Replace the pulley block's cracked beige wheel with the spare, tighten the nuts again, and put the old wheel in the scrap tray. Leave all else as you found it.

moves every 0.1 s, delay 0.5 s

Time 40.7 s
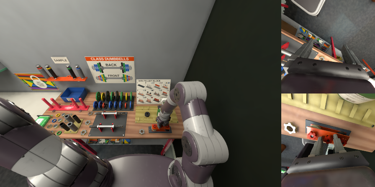C545 R543680337500600500591500542035e544560309 L400663285500600500410500457094e429543270

R501500500500487500500
R500499500
R500499499
hold
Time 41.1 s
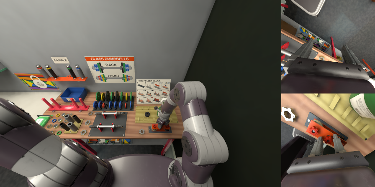C545 R543680338500600500568500573035e544560309 L400663285500600500410500457094e429543270

R501499499500500501465
hold
hold
hold
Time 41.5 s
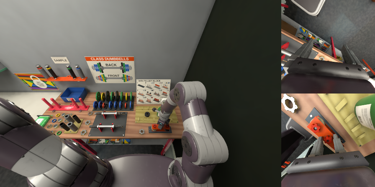C545 R543681338500600500555500584035e544561309 L400663285500600500410500457094e429543270

R500500500500496500500
R500500500501478500500
R500500499501459500500
R501500500500450500500
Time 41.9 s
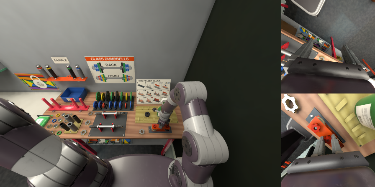C545 R543680337499600500555501584024e545560309 L400663285500600500410500457094e429543270

R501500500500449500500
R500499500501449500500
R500499500501449500500
R500499500500448500500
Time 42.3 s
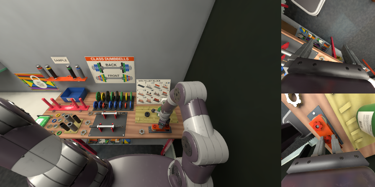C545 R543680338500600500533500594024e545560309 L400663285500600500410500457094e429543270

R500499500500449500500
R500499500501449500500
R500499499501449500500
R500499500501449500500
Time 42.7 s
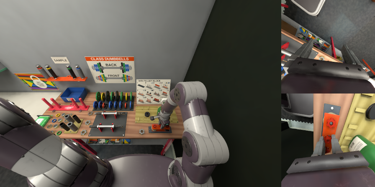C545 R543680337500600500457500590024e544560309 L400663285500600500410500457094e429543270

R500499500500449500500
R500499500500448500500
R500499500500448501500
R501499499500449500500
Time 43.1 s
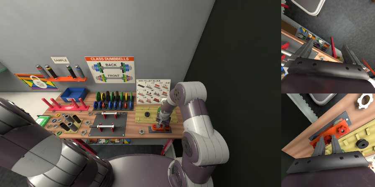C545 R543680337500600500405500533024e544560309 L400663285500600500410500457094e429543270

R501499499501449500500
R500499499500449500500
R501499499500449500500
R501500499500448500500
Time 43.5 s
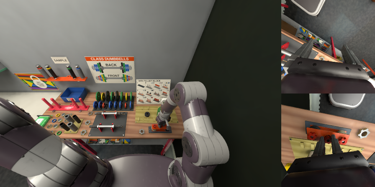C545 R543680338500600500410500455024e544560308 L400663285500600500410500457094e429543270

R500500499500448500500
R500499500501449500500
R501499500501449500500
R501499499500449500500
